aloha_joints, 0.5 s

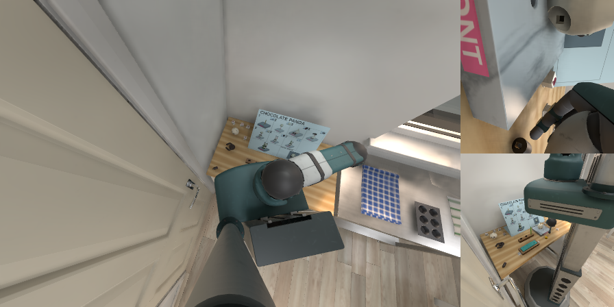R joints 79 101 113 -91 -67, 100 -342 21, -44 -64 -63, 85 -53 -6, 14, tips 15 27 125, 15 67 125, 6 44 74. Torso joints 961. Base. Camera -5 163 1027, 36 -6 -93, -17 -98 0
[1.382, 1.754, 1.976, -1.595, -1.167, 0.15, 0.015, 0.027, 0.125, 0.015, 0.067, 0.125, 0.006, 0.044, 0.074, 0.961, 0.000, 0.000, 0.000]

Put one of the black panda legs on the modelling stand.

[1.391, 1.773, 1.939, -1.576, -1.167, 0.14, 0.015, 0.029, 0.125, 0.015, 0.067, 0.125, 0.006, 0.044, 0.075, 0.961, 0.000, 0.000, 0.000]
